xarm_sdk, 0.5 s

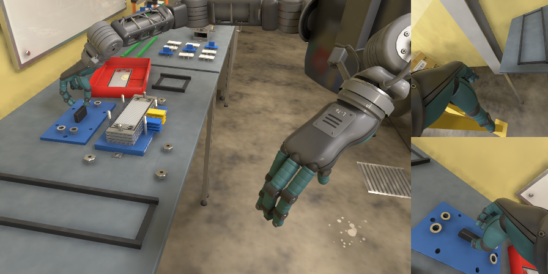R 650 -481 70, 0 0 -100, 76 -65 0, 30, tips 15 25 124, 24 69 125, 6 70 126, -10 40 66. L 496 235 229, 0 0 -100, -100 0 0, 96, tips 15 12 123, 21 -106 124, 4 -106 125, -12 -107 122. Base. Camera 792 433 533, -46 -69 -56, -85 53 5
right.set_servo_cartesian([650.0, -480.9, 69.6, -179.8, -0.1, 49.3])
right.set_gripper_position(266)
right.move_thumb(15.1, 24.5, 124.2)
right.move_index(23.8, 69.4, 125.4)
right.move_middle(6.5, 69.8, 125.6)
right.move_ring(-9.9, 40.4, 66.4)
left.set_servo_cartesian([496.1, 234.8, 229.0, 180.0, 0.0, -90.0])
left.set_gripper_position(850)
left.move_thumb(15.1, 12.0, 123.1)
left.move_index(21.1, -105.7, 124.2)
left.move_middle(4.0, -106.2, 125.3)
left.move_ring(-12.5, -106.9, 121.5)
base.move(0.0, 0.0, 0.0)

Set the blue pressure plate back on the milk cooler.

right.set_servo_cartesian([650.9, -480.2, 32.6, -179.8, 0.4, 51.1])
right.set_gripper_position(270)
right.move_thumb(15.3, 24.4, 124.2)
right.move_index(23.8, 69.6, 125.4)
right.move_middle(6.4, 69.9, 125.3)
right.move_ring(-9.8, 40.4, 65.9)
left.set_servo_cartesian([496.2, 234.8, 229.1, 180.0, 0.0, -90.0])
